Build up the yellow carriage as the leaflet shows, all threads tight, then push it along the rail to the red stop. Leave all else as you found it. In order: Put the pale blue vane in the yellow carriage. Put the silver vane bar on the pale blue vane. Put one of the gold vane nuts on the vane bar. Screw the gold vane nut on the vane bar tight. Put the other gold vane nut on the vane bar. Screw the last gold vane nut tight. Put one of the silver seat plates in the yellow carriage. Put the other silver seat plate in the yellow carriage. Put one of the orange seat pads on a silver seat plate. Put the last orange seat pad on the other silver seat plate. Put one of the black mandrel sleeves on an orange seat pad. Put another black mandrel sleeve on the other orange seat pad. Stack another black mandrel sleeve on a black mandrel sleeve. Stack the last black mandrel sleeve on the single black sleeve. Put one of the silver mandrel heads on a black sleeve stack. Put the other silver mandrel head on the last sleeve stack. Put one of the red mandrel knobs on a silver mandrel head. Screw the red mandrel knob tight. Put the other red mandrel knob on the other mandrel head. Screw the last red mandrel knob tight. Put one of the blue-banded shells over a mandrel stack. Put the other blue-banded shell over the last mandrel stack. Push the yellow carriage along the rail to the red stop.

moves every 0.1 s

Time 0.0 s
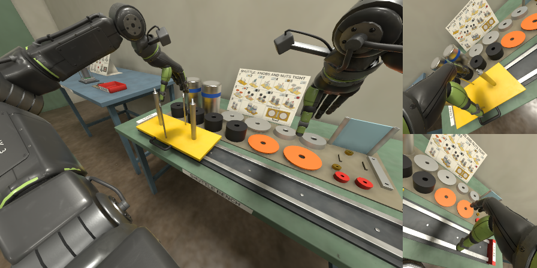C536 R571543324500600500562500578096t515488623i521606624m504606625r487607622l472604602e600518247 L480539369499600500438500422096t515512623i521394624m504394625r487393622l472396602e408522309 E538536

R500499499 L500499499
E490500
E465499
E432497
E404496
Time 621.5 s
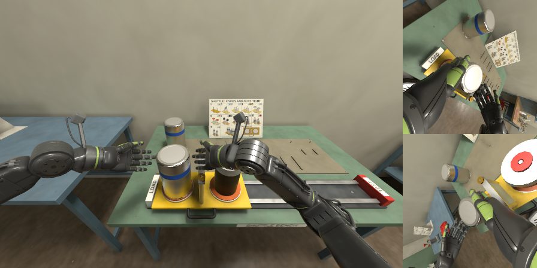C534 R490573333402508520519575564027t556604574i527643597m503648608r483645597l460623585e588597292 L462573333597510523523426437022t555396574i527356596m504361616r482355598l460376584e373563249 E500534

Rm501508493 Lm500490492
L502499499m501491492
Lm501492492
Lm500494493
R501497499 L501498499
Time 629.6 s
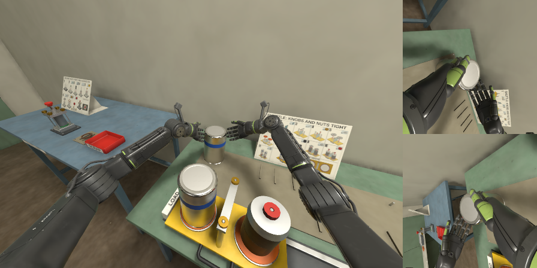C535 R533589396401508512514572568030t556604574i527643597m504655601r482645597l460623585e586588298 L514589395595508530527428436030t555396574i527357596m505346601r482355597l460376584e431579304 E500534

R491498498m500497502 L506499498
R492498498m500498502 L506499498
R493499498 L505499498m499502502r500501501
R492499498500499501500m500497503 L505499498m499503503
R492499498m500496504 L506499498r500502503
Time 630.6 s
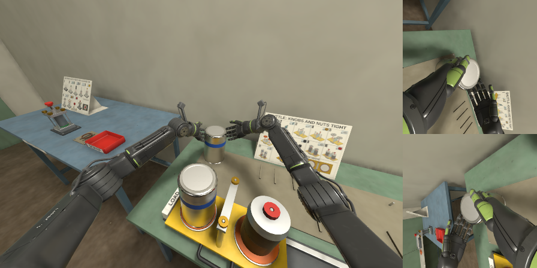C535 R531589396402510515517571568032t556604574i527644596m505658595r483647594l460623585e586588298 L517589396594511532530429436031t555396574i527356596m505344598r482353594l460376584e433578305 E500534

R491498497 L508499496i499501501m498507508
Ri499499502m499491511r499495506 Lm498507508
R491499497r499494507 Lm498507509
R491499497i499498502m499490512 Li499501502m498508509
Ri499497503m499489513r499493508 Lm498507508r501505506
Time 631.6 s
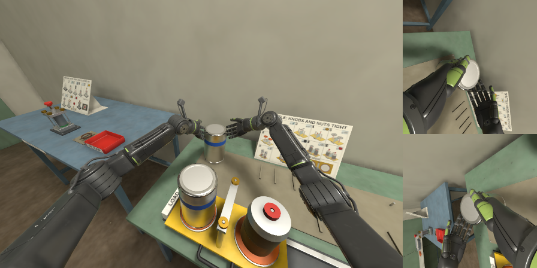C535 R531585395402511516519571568030t556604574i526642598m503656599r482645597l460623585e587586297 L516584395594512533531429437030t555396574i526357598m504344599r481353595l460376584e432576304 E500534

R493460471501497504500m501484516 L512461470501505496500m499511512r502507508
R493459462501498504500m501484516r501495506 L514459462i500500499m499511512r503508509e489490499
R494460458 L513460458501506495500i500500498e488490499
R495461458500497505500m501483516r501495505 L513461458501507495500e491492499
R494461458500497505500 L513462458i500499497e494490500
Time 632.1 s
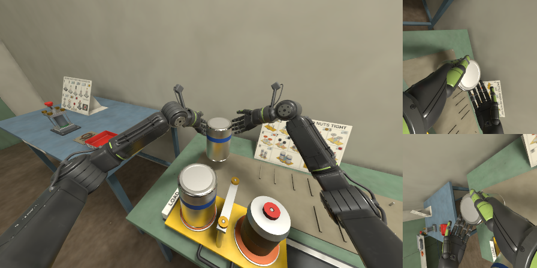C535 R533565378403512519522571567030t556604574i526643597m504655600r482644598l460623585e598585293 L518565378594512532530429436029t555396574i526358599m504345601r481355597l460376584e425570305 E500534

R494461458 L513461458501506495500i500499497m499510510
R494461457501496505500m500483516r500496504 L512460457501507495500i500499497r503508508
R494462457501497505500 L513461457i500499496r504508508
R494461457m499482516 L513461458501507496500m499512511
R494461457500496505500 L513461458i501499495m499512512e502481502
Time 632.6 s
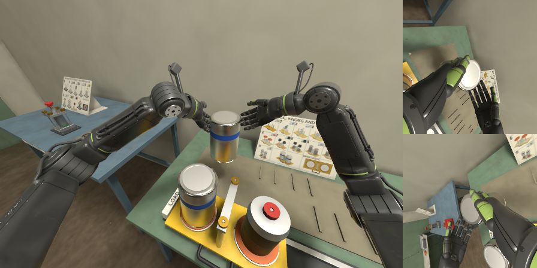C535 R535546357403511522524570567030t556604574i526643597m505654601r483644598l460623585e607579289 L521546357595512529528429436030t555396574i527357596m504345600r482355597l460376584e422560305 E500534

R494462457500497504500 L512460458501506495500i500499498r504508509
R494462458 L511461459501506495500i500501502m499513513
R494465461500496505500r499497504 L510464461501507495500
R494469465500496505500m498482516 L510467465i500502504m499514514
R493474471r499498503 L510473471
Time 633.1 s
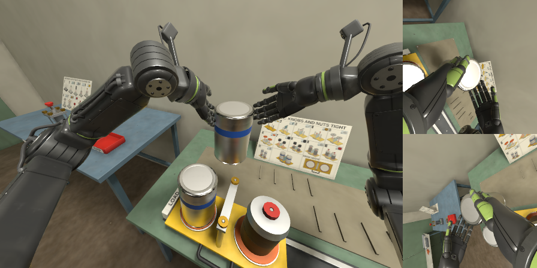C535 R538528338404512525526571566030t556604574i526643597m505654601r483644599l460623585e612568288 L524528338596512526526428435030t555396574i527357596m505345600r482354597l460376584e424547306 E500534

R492480477 L509479478i500500501m499514514
R492487485m498481517 L509486485m498515514
R491493492r499499501 L508492491
Lm498515515r504509509
R489498496501496505500m498480518 L506496496501505495500
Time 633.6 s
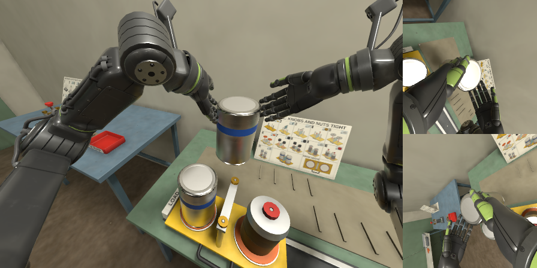C535 R538523332404512525526571566030t556604574i526643597m505655600r482645598l460623585e613564288 L524523333596512526526429435030t555396574i527357597m505346601r482355597l460376584e426543306 E500534

Rm498480519r500498502
R490497496m498479519r500498502 L507496495502505495500m498515515
Rm499478520r500498502 L507497495m498515514r504509509
Rm499478520r500497503 Lm498514514
Rm499477521 Lm498514513
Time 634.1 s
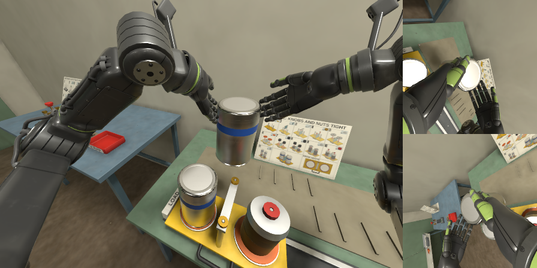C535 R538523332404512526526570566031t556604574i526643597m504656599r482645597l460623585e613564288 L524523333596512525526429435029t555396574i527357597m505346602r482355598l460376584e426543306 E500534

R490498498r500496503
Lm498515514 B498501496
Rm499477521 B492506485
Rm499477520r500498502 B484512470
Rr500499502 Lm497515514 B476518455
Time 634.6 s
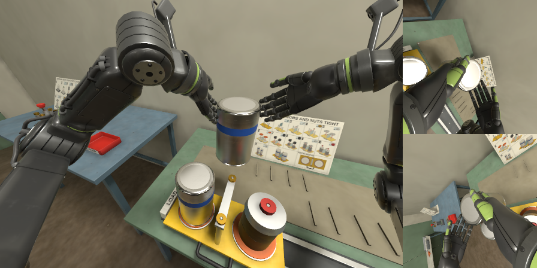C535 R538523331404512526526571566030t556604574i526643597m505655600r482644597l460623585e612564286 L524523332596513525526429435029t555396574i527357597m505346601r482355598l460376584e425543304 E500534

L505494491 B470522443
Rm498476520 Lm497516514r505508508 B466526435
Rr500497504 B465528432
Rm498475521 B465527432
Rm498475521r500498503 B467525436
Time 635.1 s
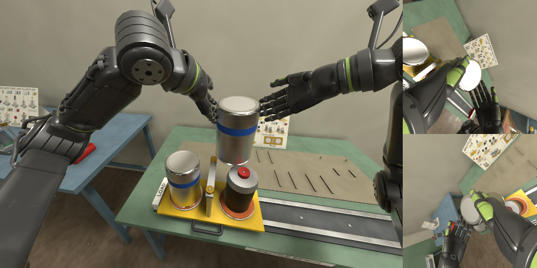C534 R538523332404512526526570566030t556604574i526643597m505654601r482644598l460623585e612564289 L524522333596512525526429435029t555396574i527357597m505347601r482355598l460376584e425543306 E500534

B472522445
Rr500498502 B478518457
Rm498474521r500497503 Lm497516515 B485511471
B493505486
Rr500498501
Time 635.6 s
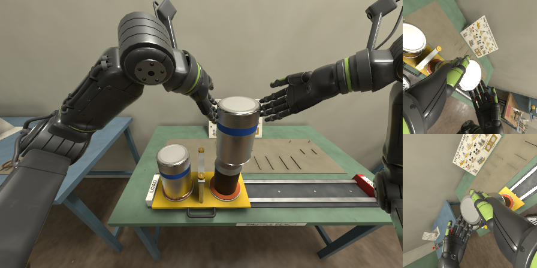C534 R539523332404512526527570566030t556604574i526643597m505654601r482644599l460623585e613564290 L524523333596512525526429435029t555396574i527357597m504346601r482355598l460376584e427543307 E500534

Rr500499501
Rm497474520
Lr505507508
Rm497474521r500499501
Lr505508508
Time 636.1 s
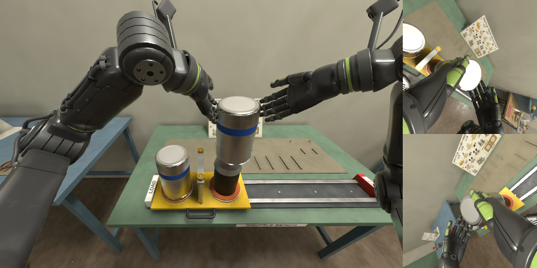C535 R538523332404512526527570566029t556604574i526643597m505653602r482644599l460623585e613564288 L524523333596513525526429435030t555396574i527357597m504346601r482355597l460376584e426543306 E500534

Rr500500499 Lm497517516
hold
Lm497517516
Rr500498502
Rr500499502
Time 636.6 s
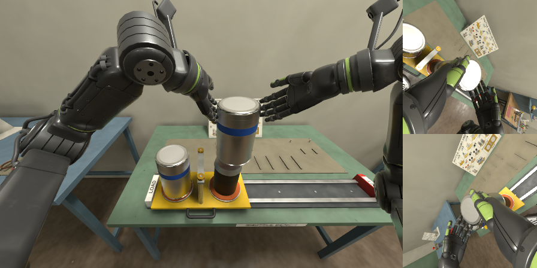C535 R538523332404512526526570566030t556604574i526643597m504654601r482644598l460623585e613564288 L524523333596513525526429435030t555396574i527357597m504346601r482355598l460376584e426543306 E500534

R489498496500495505500 Lm497518516
R490502498499495507500r501499502 L508500498500505497500
R491508501498495510500m497473522r501500500 L509504501499505500500
R491507502498495510500 L508503500
R490502500 L509500498500504497500
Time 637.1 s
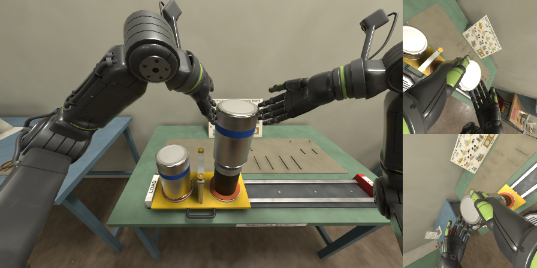C535 R539526333404508526523573564030t556604574i526643597m504654601r483644598l460623585e613568287 L524525334595518524529429436029t555396574i527357597m504347602r482356598l460376584e427542306 E500534

R489498497
Lr506507507
hold
Rr499500500
R490498497m498472522 Lm498518515
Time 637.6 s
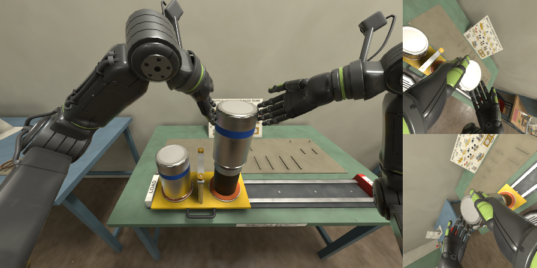C535 R539526333404508526523573564030t556604574i526643597m504654601r482645597l460623585e613568287 L525525334595519525531429437029t555396574i527357597m504347602r482356598l460376584e427542306 E500534

R490504497 L507503496r505506507
R489510497 L506510495502505494500
R489514497 L507515495m497518516r505506506
R489516497 L507516496r505505505
R489516496 L507516496
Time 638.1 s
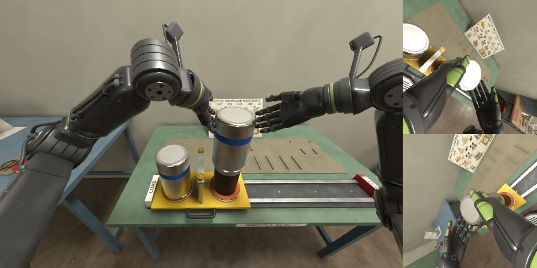C535 R539534333404508526523573564030t556604574i526643597m504654602r482645597l460623585e615573284 L524533334595518525530429436029t555396574i527357597m505346601r482355597l460376584e425547306 E500534

R490516496 L507515496r505506506
R490517497 L508516496m497518517
R490518497 L508518496r505507507
R490524497 L507523496m497519517
R490530497 L507529496m497519517
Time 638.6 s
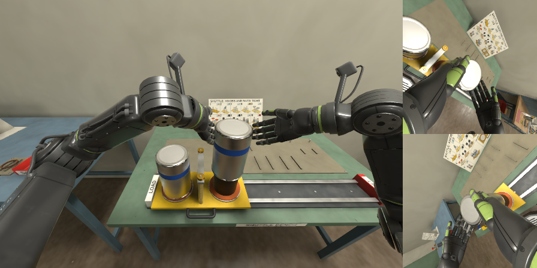C535 R539546333404508525523573564030t556604574i526643597m504654602r482645597l460623585e617581278 L524545334595518525531429436029t555396574i527357597m504346602r482355598l460376584e423555306 E500534

R490534497m497473522 L507534496500505494500e495539496
R490537497e498533477 L507535496e501551495
R490536497 L508533496r505506506e507557493
R489532497 L508530496e509556490
R490523496 L508522495502505494500e508547488
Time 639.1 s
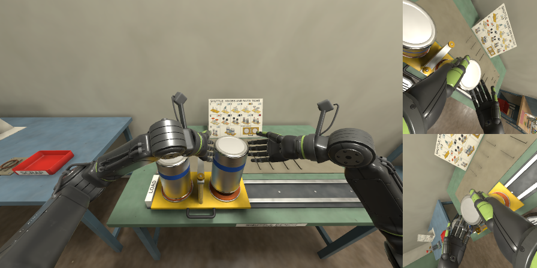C535 R539565334403508525522573564030t556604574i526643597m504654601r482645597l460623585e619594266 L524565334595519525530429437029t555396574i527357597m504346602r483356598l460376584e424577303 E500534

R490516496m498473522r501500500 L507515495e508539488
R489509495501496505500 L507507496m498519516e508529491
Rm498473521 L508501496r505505506e507520494
R489499496 Le505513495
Lr505505505
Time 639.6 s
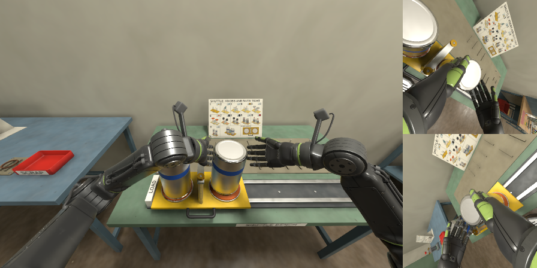C535 R539570333404508525523573565029t556604574i526643597m504653602r483645597l460623585e619597262 L524569334595519525530429436029t555396574i527357597m504347602r482355598l460376584e428587301 E500534

Lr505505505
L508497496
hold
R488499498498495505500m498474520 L507500497500505493500m498518516
R487503499497495504500 L507503499498504493500r505504505
R487504499497495504500 L506504499498504493500
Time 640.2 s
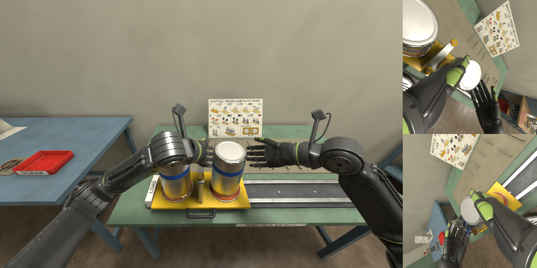C535 R538571334404509525524574563030t556604574i526643597m504653602r483645597l460623585e618596263 L524571335595518525530427438029t555396574i527357597m504347602r482355598l460376584e427589300 E500534

R489505497 L507504497
R489505496500496506500 L507504496r505503504
R490505496 L508503495r505504504
R490502496 L508501496r505505505
Rm497475520 Lr504504504
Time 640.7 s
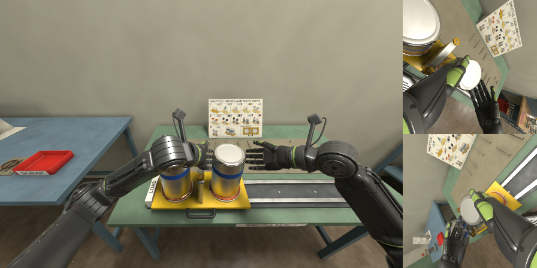C535 R538574334404510525524574562029t556604574i526643597m506653603r483645597l460623585e618598262 L524574335595518525529427439029t555396574i527357597m505346601r483355598l460376584e427591298 E500534

R489499496 Lm497519517
Rm495475519 Lr503505504
R490498496m495476519 L507498496
R496498496 L500498496
R504498496m494476519 L492498496
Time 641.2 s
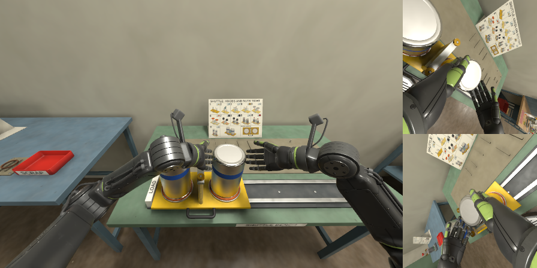C535 R539574334404509525523575562027t556604574i526643597m504649607r483645597l460623585e619598261 L522574335596517524528427438028t555396574i527357597m504349605r484358599l460376584e425592298 E500534

R510498497 L487498497m497518515r502503503
R513498497m497479514 L485497498m498515513
R509498498m499490507 L489498498m500510508r497497498
Rm500499501 Lm500503502r497496497
R499499499m500506497 Lm501500500r497496497
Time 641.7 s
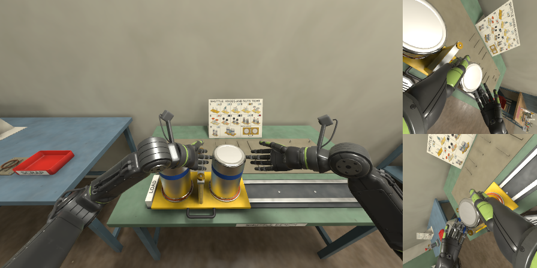C534 R544574333403506522518576563019t556604574i526643597m500632620r483645597l460623585e622597256 L517574334597513521524426437022t555396574i527357597m501361615r483356599l460376584e419593294 E500534

Rm501508495 L499499499m502499499
Rm503513491 Lm502496497
Rm504515487 Lm502496497
R499495499m503513488 Lm502492493
R499485498m502508491 L499499499m501490490
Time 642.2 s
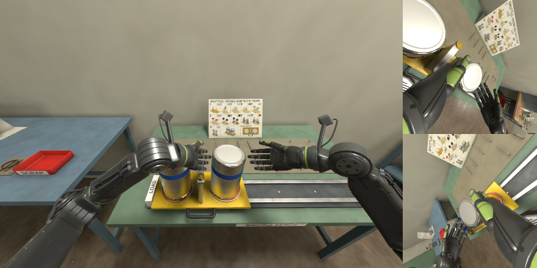C535 R544573333402505522518576563029t556604574i526643597m504651605r483645597l460623585e621597256 L517573334597513521523426437025t555396574i527357597m504354610r483355598l460376584e419594294 E500534

R499476498 Lm500492492
R499470499m500501498 Lm500494494
R499472499
R499484498
hold
